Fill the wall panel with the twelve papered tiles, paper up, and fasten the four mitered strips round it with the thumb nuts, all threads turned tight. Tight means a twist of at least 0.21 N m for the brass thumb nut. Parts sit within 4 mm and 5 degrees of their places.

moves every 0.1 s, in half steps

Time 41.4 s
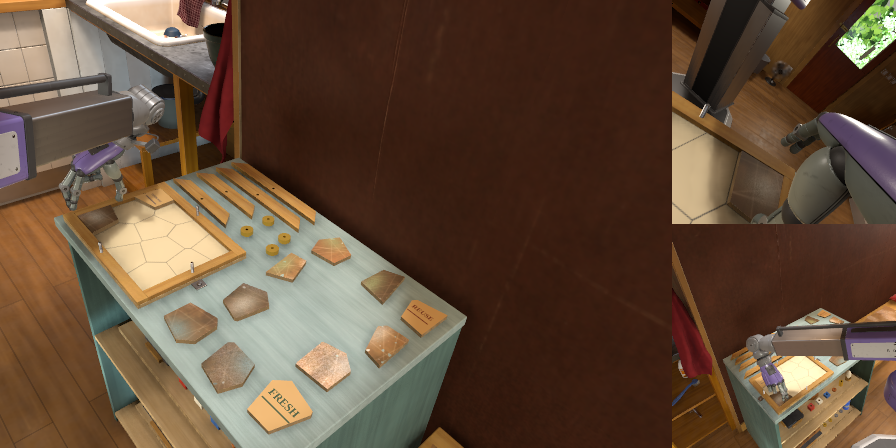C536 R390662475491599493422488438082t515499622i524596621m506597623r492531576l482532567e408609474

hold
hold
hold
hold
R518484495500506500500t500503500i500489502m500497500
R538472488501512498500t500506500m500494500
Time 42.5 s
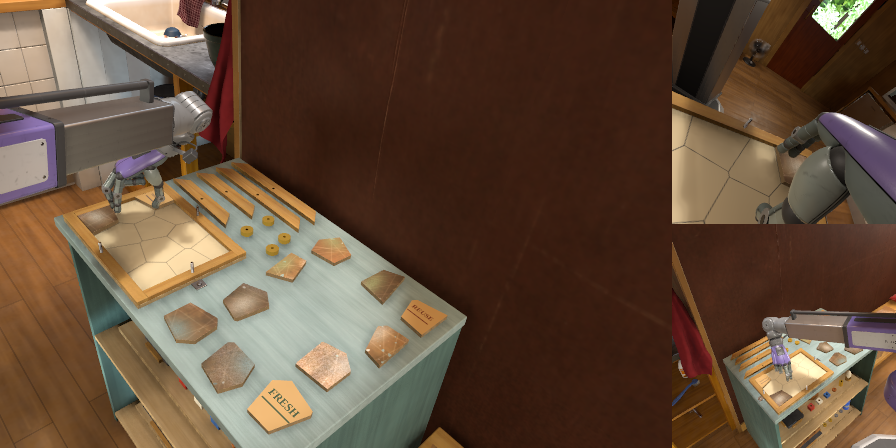C536 R417658468491600497407491463065t515507622i524585623m506589623r492531578l482532570e432606463

R623498468502538496500t499502500m500495500
R623498468502538494500l500500501
R623498468501538494500t500512499i499496500m500494499r500499499l501500500
R621498467501538494500t500500499i500501500m500499500r499500500l500500501
R620498469500538496500t500503500i500499500m500498500
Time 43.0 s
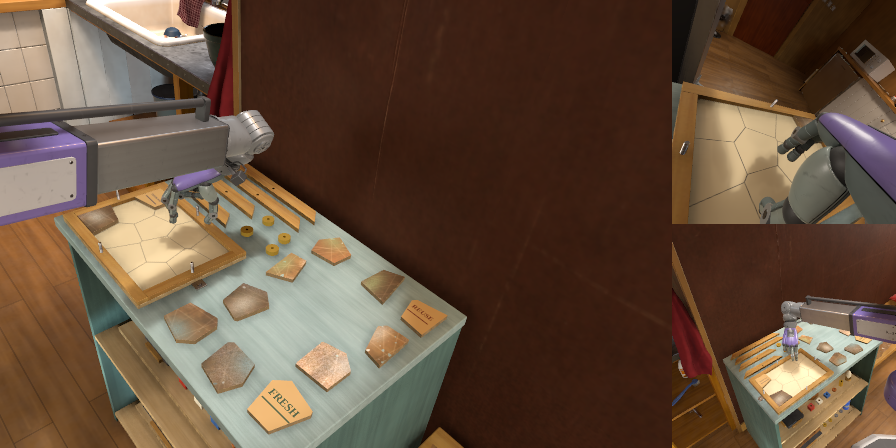C536 R447658461494600500400494496055t515513622i523583623m506583623r491531578l482532570e460605448

R621498467500538496500t500496500i500502499m500502500
R620498469500538496500i500501500
R623498468501538494500i500501500
R620498469499538493500
R616498469498536495500
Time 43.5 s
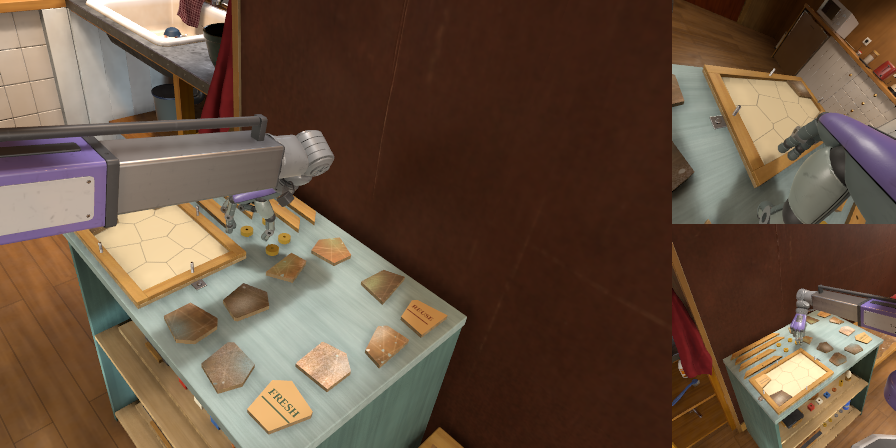C536 R478658454498600500404498528059t515511622i524585623m506585623r491532578l481532570e486604434

R608502472500534496500
R591514476500528496500
R570526480500522496500
R540536487499514497500
R521536492
